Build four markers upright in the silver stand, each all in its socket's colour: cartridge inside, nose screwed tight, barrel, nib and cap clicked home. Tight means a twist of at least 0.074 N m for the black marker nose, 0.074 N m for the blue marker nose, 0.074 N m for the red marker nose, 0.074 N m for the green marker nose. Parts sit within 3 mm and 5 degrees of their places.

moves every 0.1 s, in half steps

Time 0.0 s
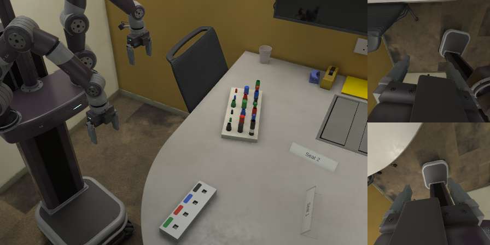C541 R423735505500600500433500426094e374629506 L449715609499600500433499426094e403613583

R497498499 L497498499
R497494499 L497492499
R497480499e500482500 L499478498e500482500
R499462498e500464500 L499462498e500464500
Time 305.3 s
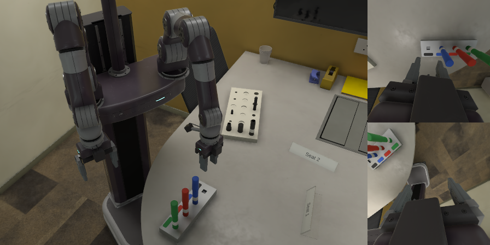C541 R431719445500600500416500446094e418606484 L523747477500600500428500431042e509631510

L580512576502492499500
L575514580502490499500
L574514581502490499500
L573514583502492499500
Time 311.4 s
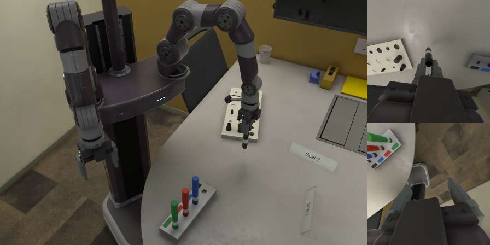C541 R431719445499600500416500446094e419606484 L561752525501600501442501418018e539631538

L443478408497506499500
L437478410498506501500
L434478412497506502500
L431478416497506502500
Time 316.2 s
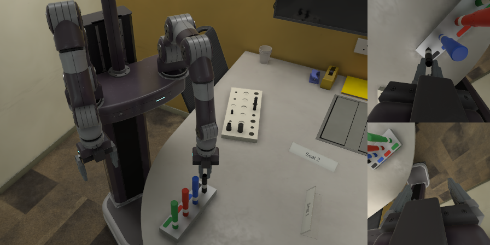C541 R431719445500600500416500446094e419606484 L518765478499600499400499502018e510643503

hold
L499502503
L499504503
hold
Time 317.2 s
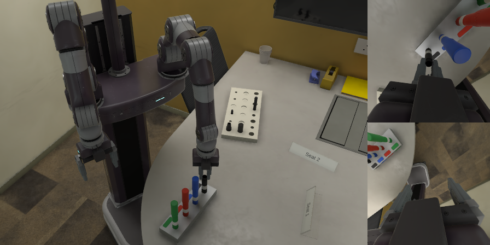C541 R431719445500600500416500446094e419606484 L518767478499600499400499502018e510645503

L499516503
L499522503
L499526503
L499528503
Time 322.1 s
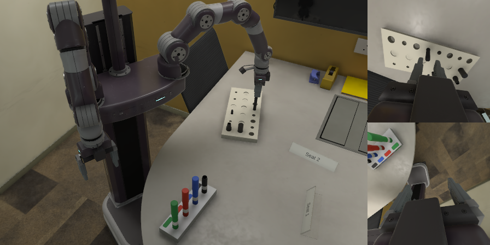C541 R431719445500600500416500446094e419606484 L588765608499600500488500401030e553650592

hold
L497500499
hold
hold
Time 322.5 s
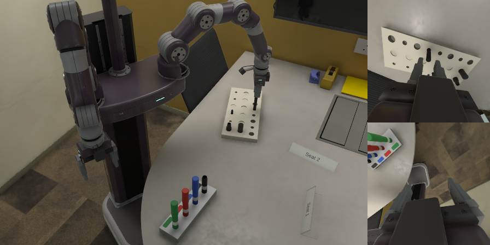C541 R431719445500600500416500446094e419606484 L588766608499600500489500401030e553651592

hold
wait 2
L498496497
hold
hold
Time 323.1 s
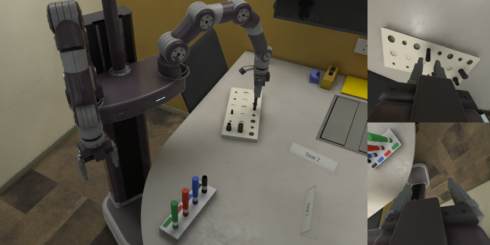C541 R431719445500600500416500446094e419606484 L588766607499600501489500401030e553650592

hold
L496504501
L494512502500498500500
L496518501
L497522499
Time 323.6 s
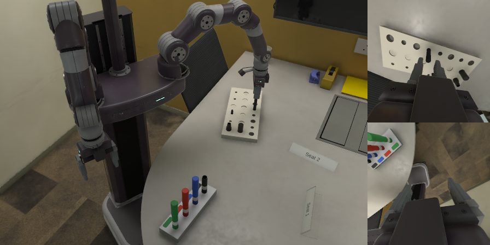C541 R431719445500600500416500446094e419606484 L588768608499600500490500401030e554652593

L497520499499500498500
L497514499
hold
hold
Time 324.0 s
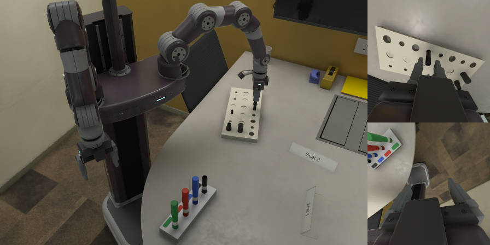C541 R431719445500600500416500446094e419606484 L587772608500600500490500401030e554655593

L497498499500500500470
hold
hold
hold
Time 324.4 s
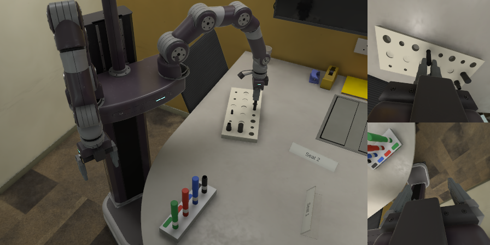C541 R431719445500600500416500446094e419606484 L587772608500600500490500401013e554655593

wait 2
L500488500
L499476498
L497462495
L497454488
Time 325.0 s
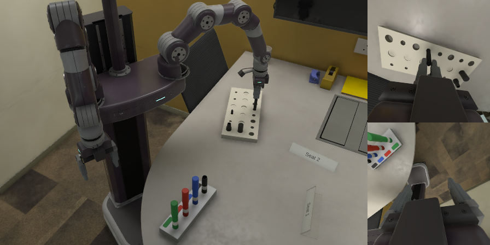C541 R432719445500600500416500446094e419606484 L587767607500600500490500401013e553651592

L496456459500502500500
L492464428500506500500
L487472402500510500500
L484476390498514501500
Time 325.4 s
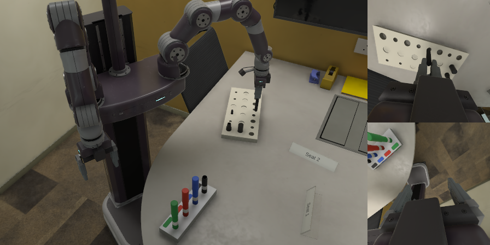C541 R431719445500600500416500446094e419606484 L586760594500600501486501401013e552643583

L482480387498514501500
L479480386498514501500
L472480386498516501500
L467480387497516499500
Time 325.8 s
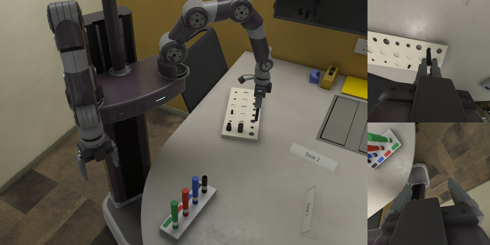C541 R432719445499600500416500446094e419606484 L582756571500600501475501403013e550637568

L464480389497516499500
L460480390498516501500
L456480392498516501500
L453480394497514502500
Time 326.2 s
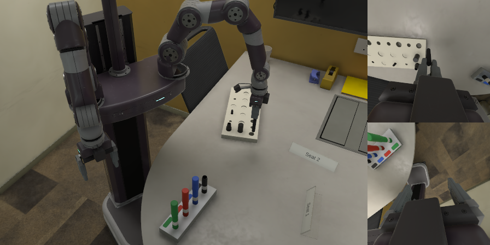C541 R431719445499600500416500446094e419606484 L574752548500600501464501407013e545632553

L448480395497514502500
L444480398498516501500
L440480400498516501500
L437480403498516501500
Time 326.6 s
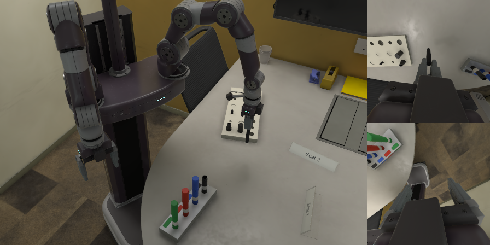C541 R431719445499600500416500446094e419606484 L563748526500600501454501411013e537628539

L431480404498516501500
L430480407498514501500
L427480409497514502500
L424480412497516502500
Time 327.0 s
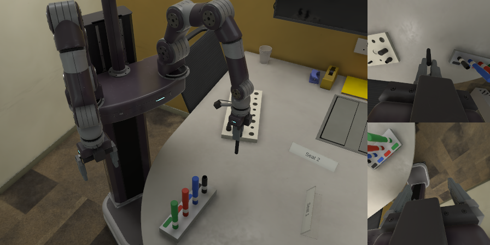C541 R431719445500600500416500446094e419606484 L549744507501600501445501416013e526625528

L420480414498516501500
L418480418498516501500
L414482423498514501500
L415484424497512502500
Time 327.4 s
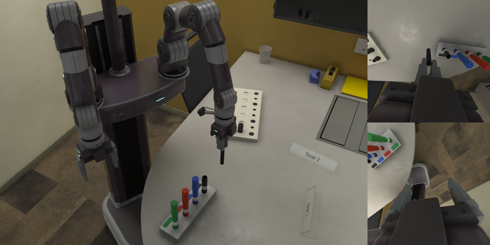C541 R431719445500600500416500446094e419606484 L532740490501600501436501423013e514623520

L423492436
L434498448
L456506467
L476512482
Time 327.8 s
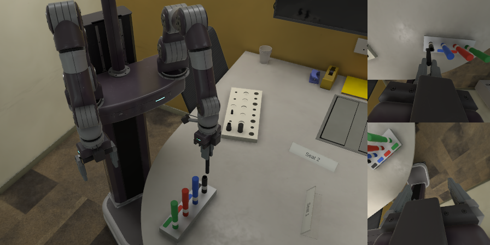C541 R431719444500600500416500446094e419606484 L519740479501600500434500425013e506624515

L491510494
hold
hold
hold
hold
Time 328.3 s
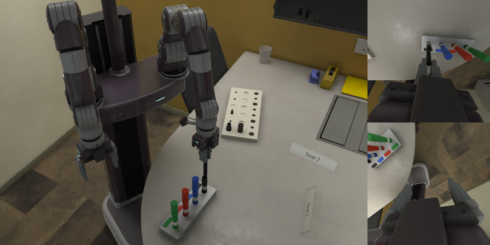C541 R431719444500600500416500446094e419606484 L518741478500600500434500425013e506625514

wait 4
L501498504
hold
hold
hold
L501502502
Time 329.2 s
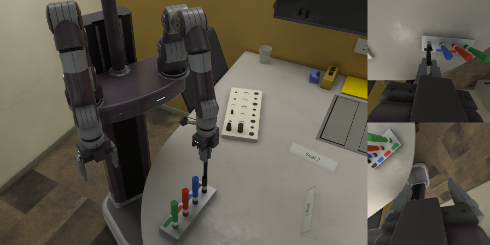C541 R431719445500600500416500446094e419606484 L518741478500600500434500425013e506625514

L501506502501500502500
L500510500499500503500
L500510500
L501510502
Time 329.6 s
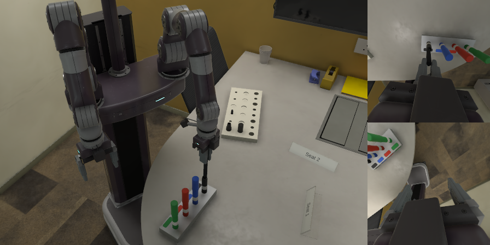C541 R431719444500600500416500446094e419606484 L518743478499600500434499425013e507627513

L499510503
L499510503
L499508503
hold
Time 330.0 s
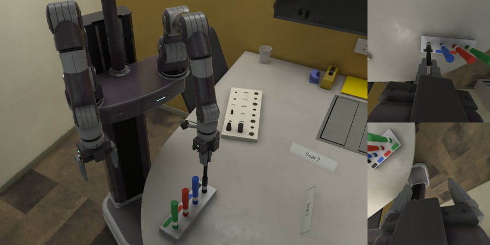C541 R431719445500600500416500446094e419606484 L518745478499600499434499425013e507628511

hold
hold
L499506503
L498518501
L499534503
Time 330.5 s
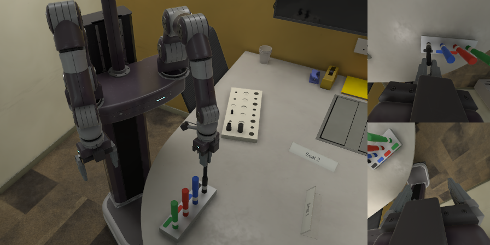C541 R431719445500600500416500446094e419606484 L518747478499600500434499425013e507630511

L499546503
L499552503
L499554503
L499548503
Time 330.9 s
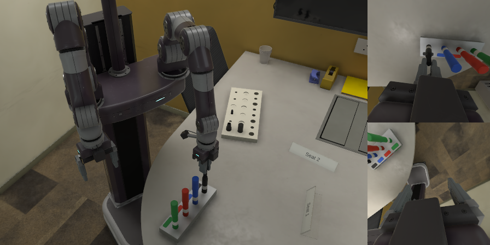C541 R431719444500600500416500446094e419606484 L518758478499600500434499425013e509638506

L498538504
L499526503
L499516503
hold
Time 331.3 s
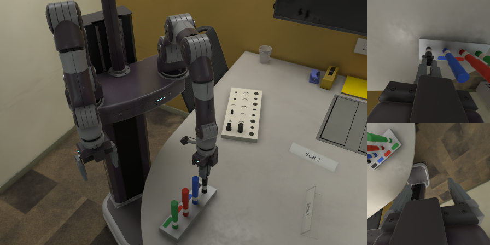C541 R431719445500600500416500446094e418606484 L518765478499600499434499425013e510643503

hold
L499500503500500500517
hold
hold
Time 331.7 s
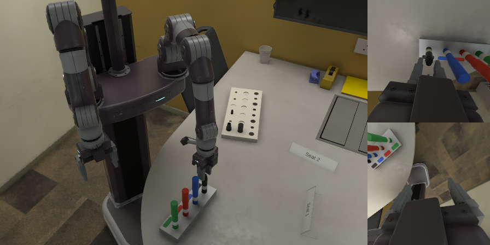C541 R431719445500600500416500446094e419606484 L518765478499600499434499425030e510643503

hold
L499496503500500500507
L499488503
L502478503
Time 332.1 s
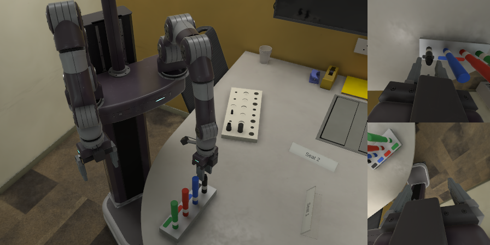C541 R431719444500600500416500446094e418606484 L518764478499600500434499425037e510643504

L515464512
L533456524
L556468544500496500500
L574488563502492499500
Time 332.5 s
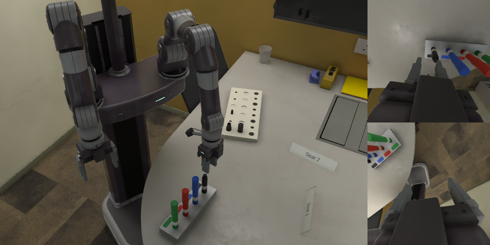C541 R431719444500600500416500446094e419606484 L524757483499600499435498424037e514636509

L580504576502490499500
L579514582502490499500
L573518586502490499500
L566520591502490499500
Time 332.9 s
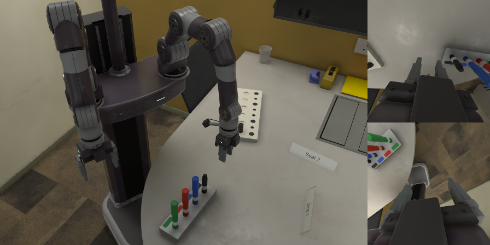C541 R431719445500600500416500446094e418606484 L541759499498600500440499420037e527637518

L559520598501490497500
L552520602501490497500
L542520605502490499500
L534520607502490499500
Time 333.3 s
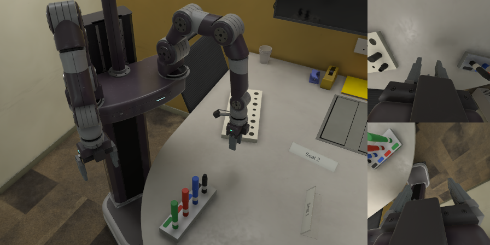C541 R431719445500600500416500446094e418606484 L552764519499600499446499416037e538639530

L524520611502490499500
L517520614502490499500
Re500502500 L507520614502488496500e541514576
L498520615501490497500e539514580
